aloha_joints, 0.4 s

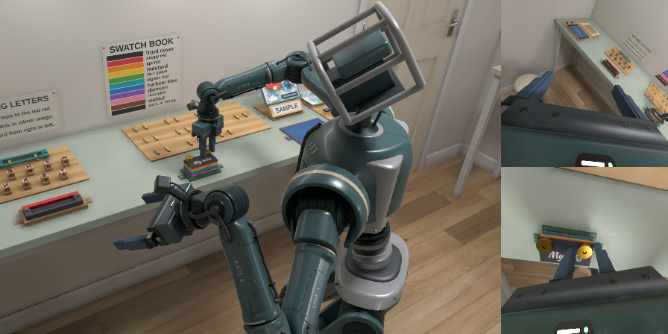R joints 101 40 -113 86 -80 77 55, 522 -236 63, -1 -1 -100, -21 -98 1, 36. L joints -15 62 66 136 77 -86 -149, 367 429 315, 88 0 -48, 9 -98 17, 110. Torso joints 374. Base. Camera -64 1063 934, 26 -80 -54, -93 -36 7
[-0.262, 1.082, 1.149, 2.370, 1.342, -1.501, -2.603, 1.00, 1.771, 0.705, -1.965, 1.496, -1.397, 1.336, 0.953, 0.33, 0.374, 0.000, 0.000, 0.000]

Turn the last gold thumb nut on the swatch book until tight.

[-0.262, 1.082, 1.148, 2.369, 1.342, -1.500, -2.604, 1.00, 1.745, 0.712, -1.925, 1.492, -1.418, 1.358, 0.100, 0.33, 0.374, 0.000, 0.000, 0.000]
